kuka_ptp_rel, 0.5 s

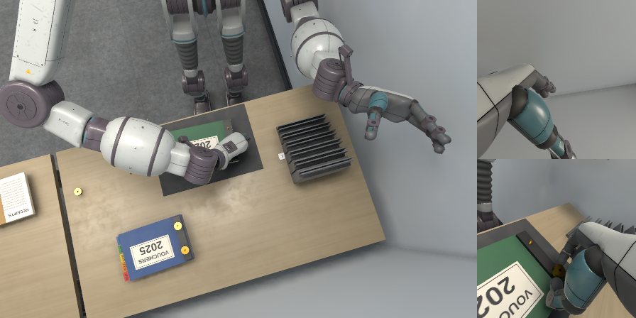R joints 59 34 -87 98 92 -56 -65, 457 33 46, -1 3 -100, -46 89 3, 14, tips 24 34 134, 26 82 136, 9 54 93. L joints 2 12 5 130 114 31 -3, 574 371 524, 81 -17 56, -22 -97 2, 119, tips 21 14 152, 30 -130 154, 6 -130 154. Torso joints 569. Base. Camera 703 12 1189, -19 3 -98, 13 99 1

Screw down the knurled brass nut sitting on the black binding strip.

R: PTP_REL {A1 2.57, A2 -5.96, A3 -1.47, A4 -6.56, A5 5.09, A6 -14.84, A7 -21.38}
R: GRIP(14.2)
L: PTP_REL {A1 -0.01, A2 -0.05, A3 -0.10, A4 0.10, A5 -0.06, A6 0.05, A7 -0.11}
